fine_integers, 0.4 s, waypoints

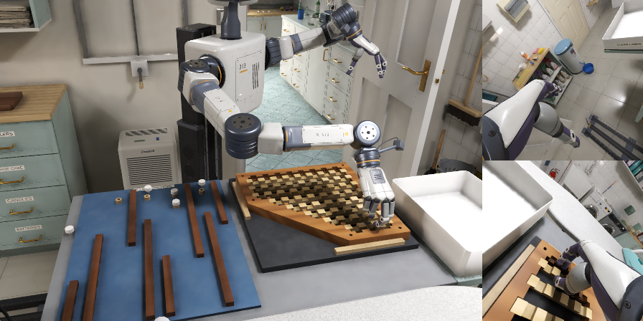R 718 -256 62, -1 -5 -100, 76 -65 3, 20, tips 15 29 124, 24 64 125, 7 64 125, -10 43 56, -22 42 51. L 451 300 279, 0 0 -100, -96 -30 0, 96, tips 15 12 123, 21 -106 124, 4 -106 125, -13 -107 122, -28 -104 102. Base. Camera 921 -1163 700, -51 72 -48, 81 58 1
71838,-25595,6199,28210,12875,-397,2042,1519,2866,12384,2408,6448,12486,704,6370,12477,-984,4337,5560,-2186,4210,5095,45066,29962,27882,-25278,18624,-75,9600,1508,1198,12309,2108,-10568,12423,399,-10622,12529,-1252,-10686,12156,-2814,-10439,10221,0,0,0

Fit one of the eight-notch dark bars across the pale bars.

68133,-29494,9033,26822,15635,-323,2289,1519,2766,12384,2430,6577,12481,704,6565,12476,-977,3967,6218,-2147,3998,5660,45051,29975,27889,-25277,18622,-77,9600,1508,1197,12309,2108,-10568,12423,399,-10622,12529,-1252,-10686,12156,-2814,-10439,10221,-17,-16,1
